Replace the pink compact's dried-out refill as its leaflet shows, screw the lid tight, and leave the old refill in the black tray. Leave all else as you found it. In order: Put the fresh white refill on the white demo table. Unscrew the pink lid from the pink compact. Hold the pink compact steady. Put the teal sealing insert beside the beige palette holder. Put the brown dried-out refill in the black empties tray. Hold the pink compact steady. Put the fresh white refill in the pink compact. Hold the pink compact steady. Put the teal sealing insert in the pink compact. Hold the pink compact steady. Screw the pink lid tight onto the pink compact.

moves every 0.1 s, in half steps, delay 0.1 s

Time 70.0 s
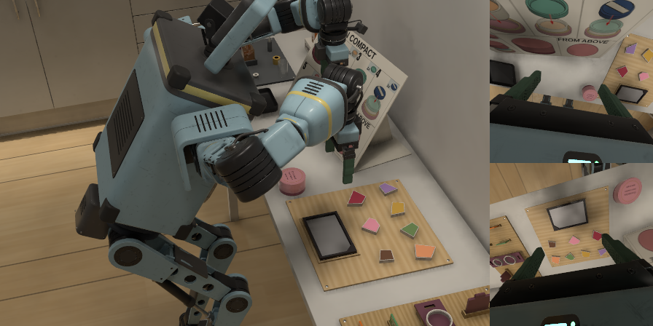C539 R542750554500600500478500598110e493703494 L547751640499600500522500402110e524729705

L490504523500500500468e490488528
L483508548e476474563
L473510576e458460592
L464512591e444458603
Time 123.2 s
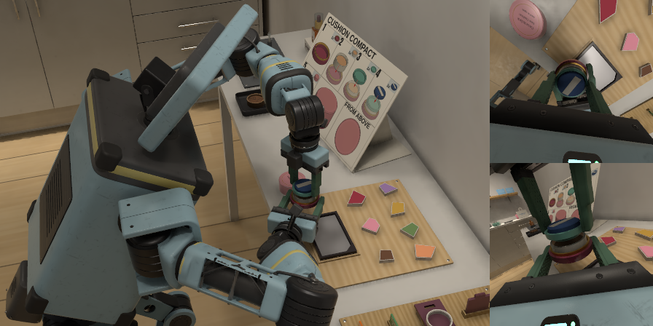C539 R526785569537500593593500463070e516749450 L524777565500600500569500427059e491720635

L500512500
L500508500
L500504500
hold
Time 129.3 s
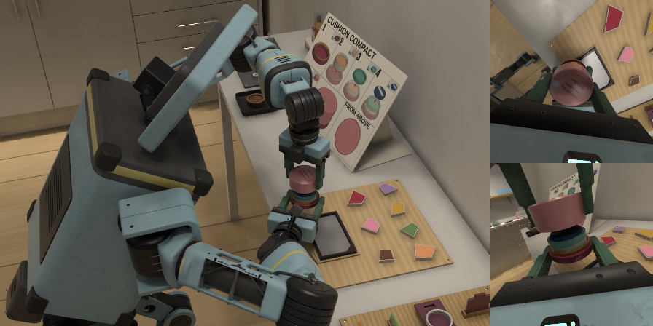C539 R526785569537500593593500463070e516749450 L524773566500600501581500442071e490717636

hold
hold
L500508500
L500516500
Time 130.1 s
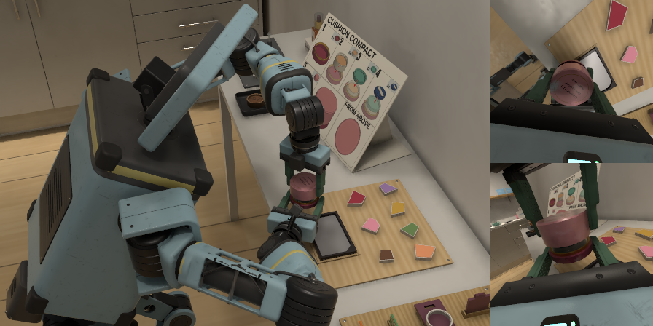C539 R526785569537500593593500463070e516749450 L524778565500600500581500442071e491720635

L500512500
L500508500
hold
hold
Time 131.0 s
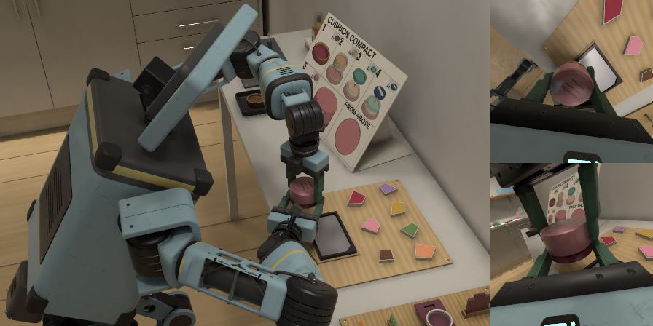C539 R526785569537500593593500463070e517749450 L524781565501600500568499426071e492723636

L500502500502610501500e503514502
L499502502502612501500
L499502502503612500500
L500502503503612500500e503516502
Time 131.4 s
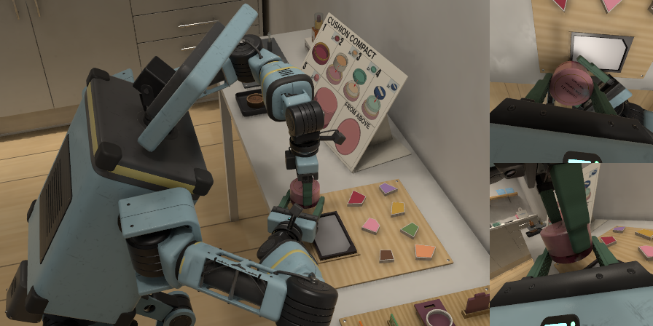C539 R526785569537500593593501463070e517749450 L524781565500600499497499400071e493726636

L502502501502612501500
L500502503503612500500
L499502502503612500500e502512501
L500502503503612500500
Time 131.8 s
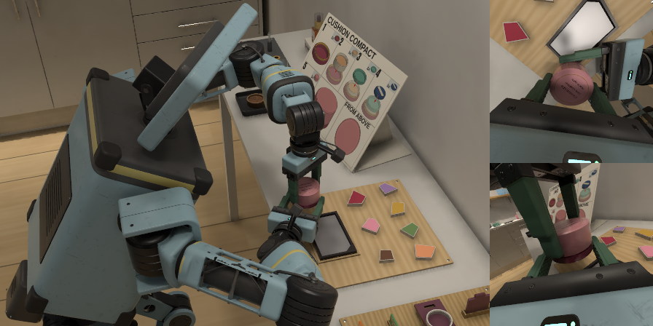C539 R527785569537500593593500463070e517749451 L524781565500600499424500435071e494730637

L502502501503612500500e502508497
L502500501501614498500
L500502503501612498500
L500502503501610498500e503508500
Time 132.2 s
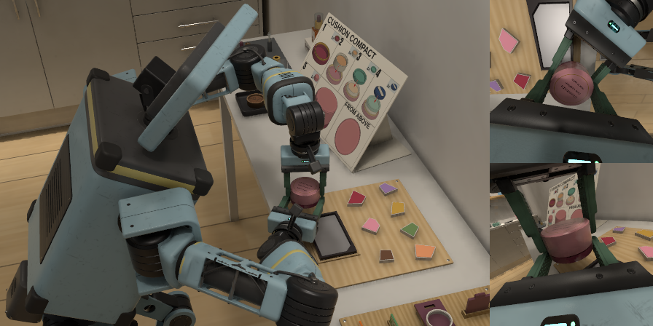C539 R527785569537500593593500463070e517749451 L524781565500600499401500514071e494733637

L500502503501612498500
L502502501501612498500
L502502501501612498500e502508497
L502500501501612498500
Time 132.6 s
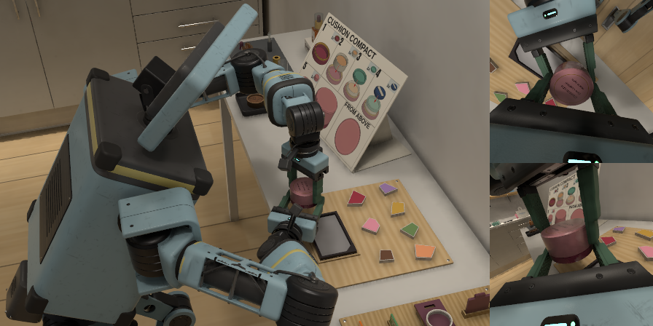C539 R527785569537501593593500463070e517749451 L524781565500600499443500582071e494735637

L502500501501612498500
L502500501501610498500e501506498
L502502501501604498500
L502502501501596498500
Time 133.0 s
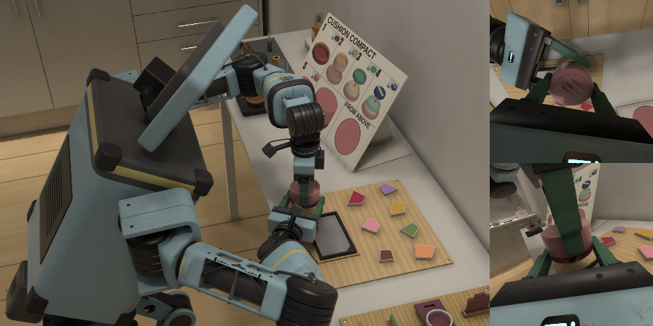C539 R527785569537501593593500463070e517749451 L524781565500600500521500598071e495737636

L499502502500576500500e500500500
L499500502500556500500
L499500502500532500500
L499502502
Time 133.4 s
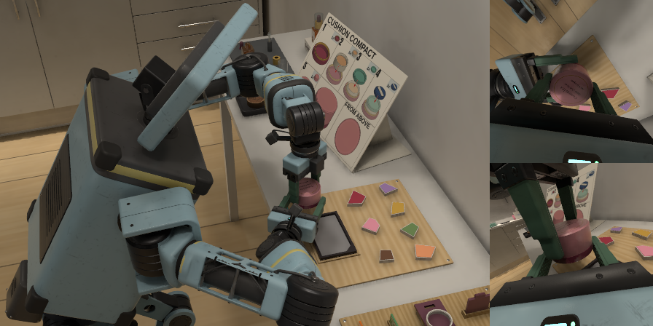C539 R527785569541500591591500459070e517749451 L524781565500600499568500573071e495738636

L500500500501514498500
hold
R490496503502486501535
hold
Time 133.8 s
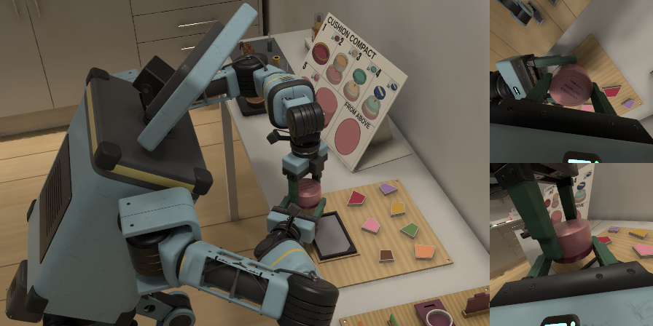C539 R528785569542501591591500458070e517749452 L524782565500600499570500571071e495738636

hold
R499500502501494498500
hold
hold
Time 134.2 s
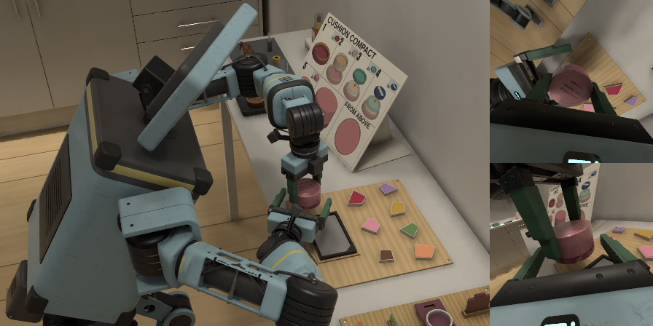C539 R527785569537500593593500463105e516749450 L524782565500600500574500567071e495738636

hold
hold
L500482500
L498466506500494500500
L493468538500466500500
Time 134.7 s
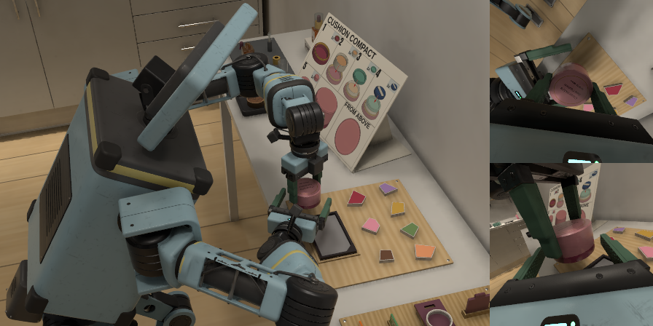C539 R526785569537500593593500463105e516749450 L524781565500600500574500567071e495737636

L486482573500436500500
L485496590499418502500e470494583
L483508589499410502500
L485518583500406500500
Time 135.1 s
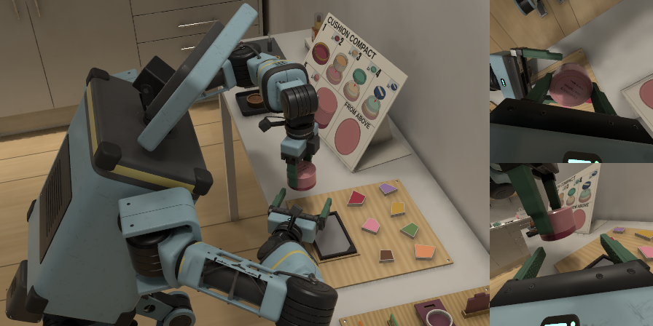C539 R526785569537500593593500463105e516749450 L521776578500600500541500591071e490735648

L486530576500406500500
L488550567500408503500e466522560
L491564557500408503500e469524549
L494572536500418500500e478532534
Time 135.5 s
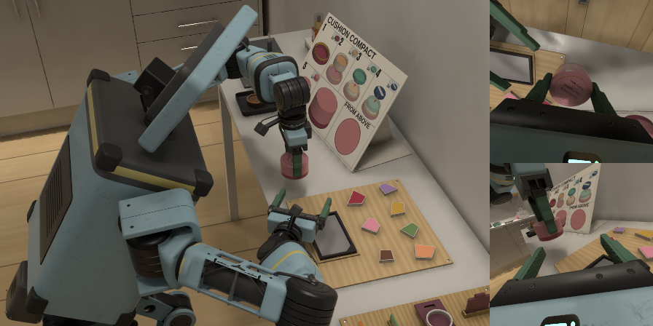C539 R526785569537500593593500463105e516749450 L518783595500600500473500596071e482738663

L498572519500434500500e488532518
L498560509500462500500
L500538503
L498524499
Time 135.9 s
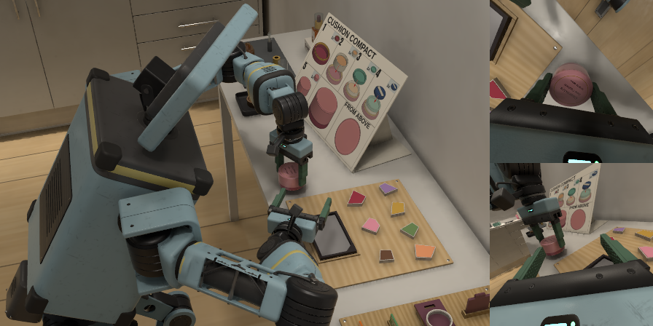C539 R526785569537500593593500463105e516749450 L517798600500600500432500573071e479745667

L500514500
hold
hold
L500502500500500500524
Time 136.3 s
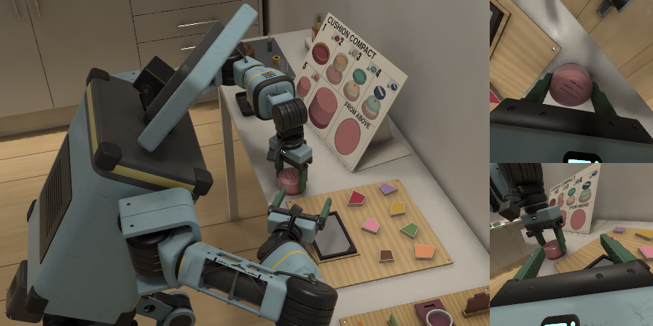C539 R526785569537500593593500463105e516749450 L517801600500600500432500573071e479747668

hold
hold
hold
hold
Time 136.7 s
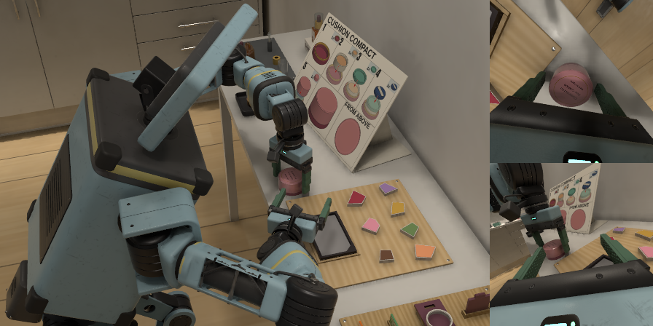C539 R526785569537500593593500463105e516749450 L517802600500600500432500573095e479747668

hold
L500488500
L500476500
L500464500
L500452500500500500516
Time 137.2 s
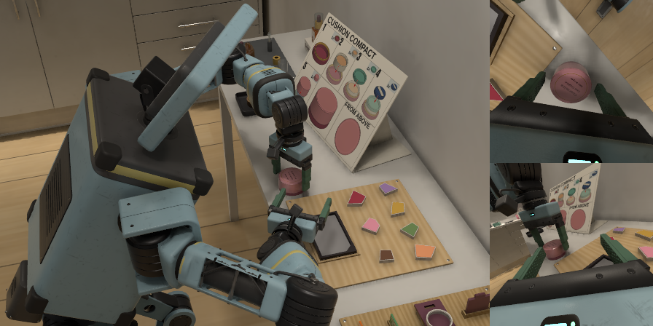C539 R526785569537500593593500463105e516749450 L517798600500600500432500573095e479746668

L497434498
L491418498e499452494
L477416494
L463422491
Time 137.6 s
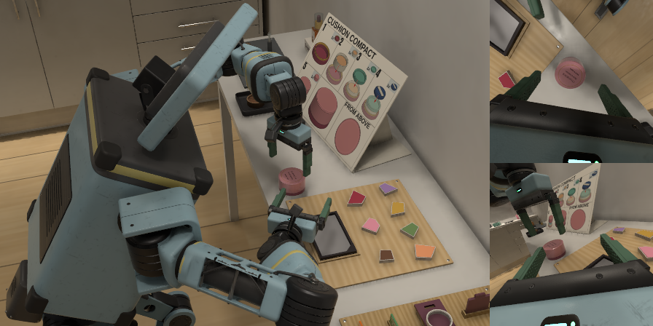C539 R526785569537500593593500463105e516749450 L516783600500600500432500573110e479739667

L458452492
L462476493
L478494495
hold
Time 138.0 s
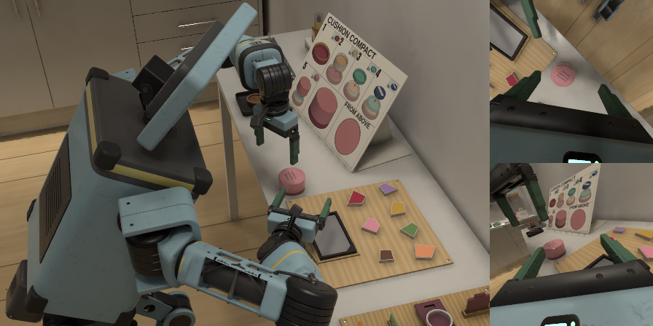C539 R526785569537500593593500463105e516749450 L508774598500600500432500573110e477733668

hold
L500500500
hold
hold
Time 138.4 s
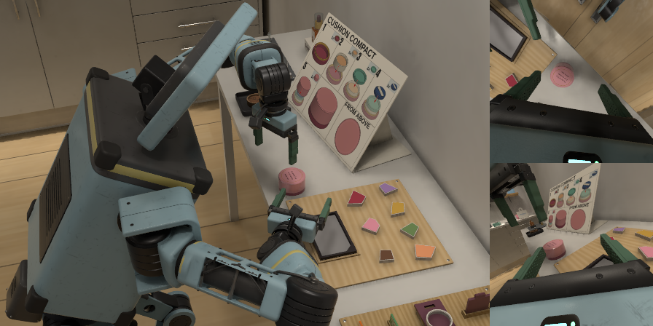C539 R526785569537500593593500463105e516749450 L507774598500600500432500573110e477733668

hold
hold
hold
hold
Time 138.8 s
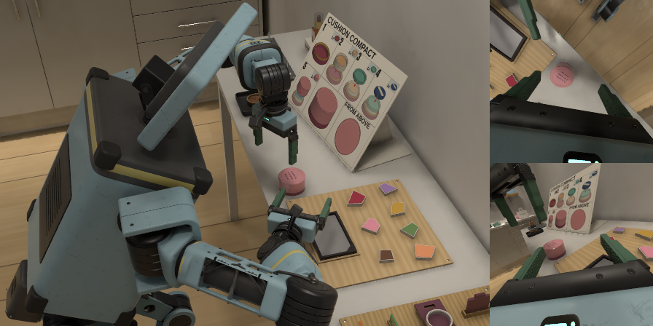C539 R526785569537500593593500463105e516749450 L507774598500600500432500573110e477733668

done
